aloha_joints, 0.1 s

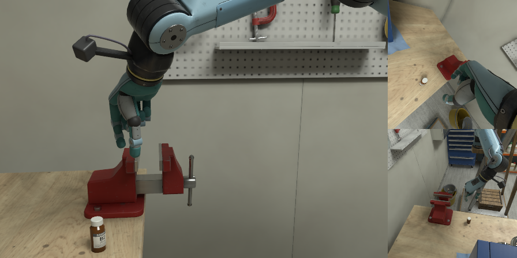R joints -79 55 33 61 -67 72 97, 246 719 198, 0 -1 -100, 91 42 0, 31, tips 15 14 125, 15 78 125, 6 43 74, -10 40 65, -21 39 60. Torso joints 722. Camera -416 665 377, 97 -9 -23, -10 -100 0
[-1.384, 0.963, 0.568, 1.066, -1.168, 1.251, 1.693, 0.33, 0.015, 0.014, 0.125, 0.015, 0.078, 0.125, 0.006, 0.043, 0.074, -0.010, 0.040, 0.065, -0.021, 0.039, 0.060, 0.722]

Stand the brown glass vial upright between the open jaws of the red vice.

[-1.428, 1.105, 0.551, 0.900, -1.205, 1.184, 1.598, 0.33, 0.015, 0.015, 0.125, 0.015, 0.080, 0.125, 0.006, 0.043, 0.075, -0.010, 0.040, 0.066, -0.021, 0.039, 0.060, 0.722]
